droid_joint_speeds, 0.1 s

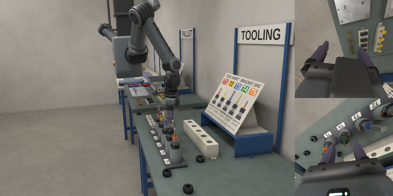R joints 5 132 -59 134 -30 7 131, 158 -518 1023, -7 3 -100, 36 93 0, 55. L joints 45 143 -74 131 -56 16 154, 100 581 1108, 0 0 -100, 91 -41 0, 94. Torso joints 508. Base. Camera -149 -1667 1446, 16 96 -25, 98 -18 -5

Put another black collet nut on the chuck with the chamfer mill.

[0.24, 0.17, 0.18, -0.09, -0.52, 0.45, -0.72, 0.35, 0.00, -0.01, -0.02, 0.00, 0.01, -0.02, 0.00, 0.00, 0.006, 0.000, 0.000, 0.00]
